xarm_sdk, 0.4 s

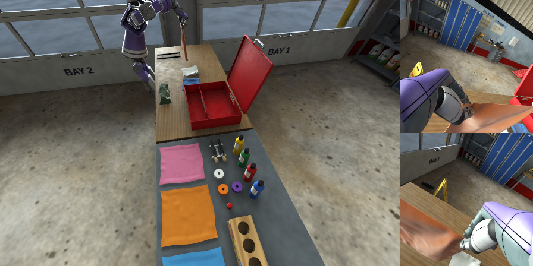R 411 -186 1218, -10 10 -99, 99 -1 -10, 0, tips 14 41 125, 17 51 126, 6 45 63, -11 43 56. L 411 89 1217, -5 -84 -54, -100 0 10, 0, tips 15 -41 123, 18 -54 124, 6 -45 63, -10 -43 55. Base. Camera 262 -1851 1734, 10 64 -76, 98 -18 -2
right.set_servo_cartesian([410.7, -186.3, 1217.6, -173.9, -6.0, 89.1])
right.set_gripper_position(0)
right.move_thumb(14.4, 41.5, 124.8)
right.move_index(17.2, 51.3, 125.6)
right.move_middle(6.4, 45.1, 62.6)
right.move_ring(-10.7, 42.7, 55.6)
left.set_servo_cartesian([410.8, 89.3, 1216.7, 169.5, -56.8, -81.3])
left.set_gripper_position(0)
left.move_thumb(15.3, -40.7, 122.8)
left.move_index(17.7, -54.2, 124.1)
left.move_middle(6.3, -44.6, 62.8)
left.move_ring(-10.3, -43.1, 55.4)
base.move(0.0, 0.0, 0.0)

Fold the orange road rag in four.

right.set_servo_cartesian([412.8, -185.6, 1198.9, -173.2, -5.9, 89.0])
right.set_gripper_position(2)
right.move_thumb(17.3, 64.4, 115.3)
right.move_index(20.6, 29.1, 115.7)
right.move_middle(6.4, 44.9, 62.8)
right.move_ring(-10.8, 42.8, 55.6)
left.set_servo_cartesian([413.2, 88.9, 1198.7, 168.2, -56.8, -80.2])
left.set_gripper_position(2)
left.move_thumb(17.4, -55.6, 116.9)
left.move_index(19.4, -39.0, 117.2)
left.move_middle(6.2, -44.6, 63.2)
left.move_ring(-10.2, -42.5, 56.0)
base.move(0.0, 0.1, 0.0)
